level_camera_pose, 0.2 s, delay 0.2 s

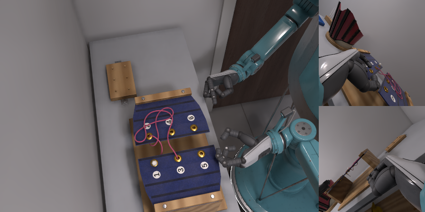R 153 862 540, -21 0 -98, -98 -1 21, 0, tips 21 44 80, 18 47 124, 6 44 74. L 130 769 351, -92 10 39, 39 0 92, 14, tips 17 -26 107, 17 -67 107, 6 -44 75. Base. Camera 1674, -2 85 52, 100 3 0
R538715385479500402402499521000t500500500i500500500m500500500 L532692338408510539539500592014t500500500i500500500m500500500 B500500500

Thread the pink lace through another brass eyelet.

Ri500501500 L539706339412493546546500589015
